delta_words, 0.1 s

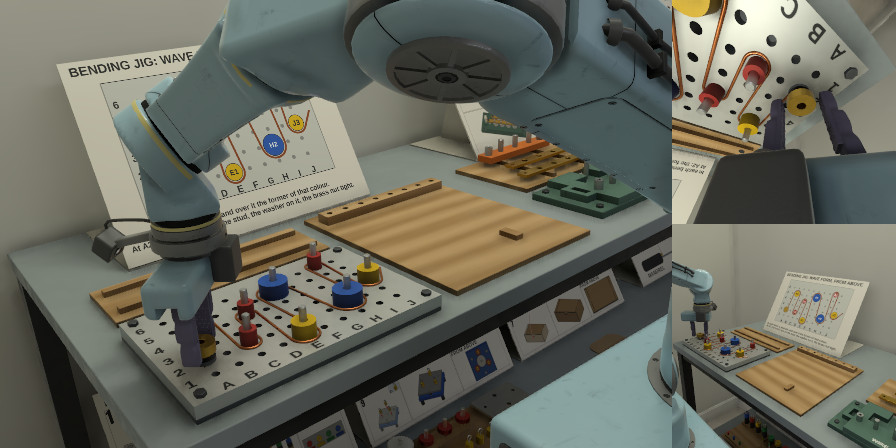R -150 322 557, 0 100 0, -10 0 -99, 35. Camera 368, -2 37 93, 100 6 0

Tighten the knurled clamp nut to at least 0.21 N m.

R left 7 near 1 ccw 26
